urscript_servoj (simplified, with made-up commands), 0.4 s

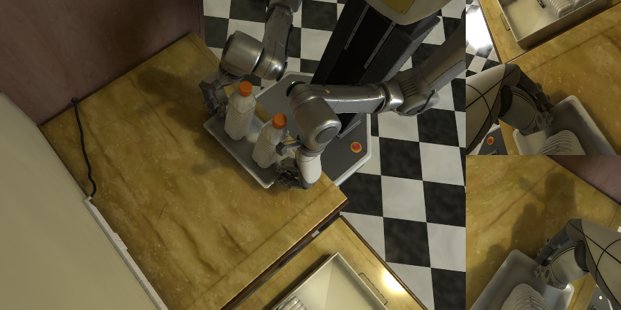R joints 0 0 -38 113 -16 -108 119, 442 -81 794, 15 46 -87, 16 -88 -44, 0, tips 17 43 133, 25 59 135, 6 58 134, -11 57 131. L joints -7 -1 -27 118 -19 -107 113, 424 160 794, 21 -44 -87, -2 -90 44, 0, tips 17 -41 133, 27 -56 135, 6 -56 134, -11 -55 132. Torso joints 798. Camera 740 284 1736, -25 -24 -94, -77 63 4
right: servoj([-0.0046, 0.0031, -0.6587, 1.9731, -0.2750, -1.8818, 2.0771])
right: rq_move(255)
right: set_thumb([0.017, 0.043, 0.133])
right: set_index([0.025, 0.059, 0.135])
right: set_middle([0.006, 0.058, 0.134])
right: set_ring([-0.011, 0.057, 0.131])
left: servoj([-0.1194, -0.0200, -0.4724, 2.0658, -0.3336, -1.8646, 1.9766])
left: rq_move(255)
left: set_thumb([0.017, -0.041, 0.133])
left: set_index([0.027, -0.056, 0.135])
left: set_middle([0.006, -0.056, 0.134])
left: set_ring([-0.011, -0.055, 0.132])
set_torso([0.798])

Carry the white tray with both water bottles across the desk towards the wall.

right: servoj([0.0835, -0.0198, -0.6170, 1.9118, -0.2346, -1.9196, 2.0766])
right: set_thumb([0.018, 0.068, 0.121])
right: set_index([0.022, 0.043, 0.127])
right: set_middle([0.006, 0.049, 0.130])
right: set_ring([-0.011, 0.049, 0.128])
left: servoj([-0.0104, 0.0152, -0.4523, 2.0167, -0.2495, -1.9195, 2.0042])
left: set_thumb([0.020, -0.070, 0.120])
left: set_index([0.020, -0.037, 0.125])
left: set_middle([0.006, -0.050, 0.131])
left: set_ring([-0.011, -0.047, 0.128])
